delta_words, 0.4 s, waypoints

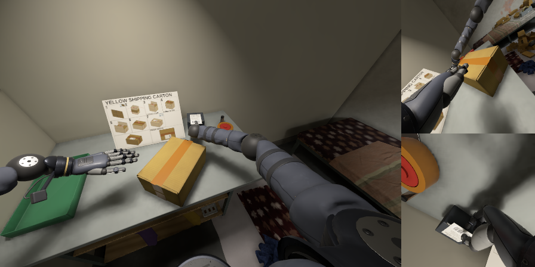R -30 543 711, -10 0 100, 0 100 0, 5, tips 15 32 123, 16 61 124, 6 44 73, -10 40 65, -21 39 59. L -331 468 284, 23 96 16, -81 28 -51, 30, tips 56 -104 74, 27 -144 97, 4 -153 102, -17 -145 98, -40 -123 85. Base. Head -19 41. Camera 1399, 0 66 75, 100 0 0

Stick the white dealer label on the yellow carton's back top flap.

R left 1 away 9 tipaway 0 open 3t499497502i499503502m500500501r500500501l500500502 L right 0 tipaway 0 close 1t500500500i500500500m500501501r500500500l500500500 B500500500
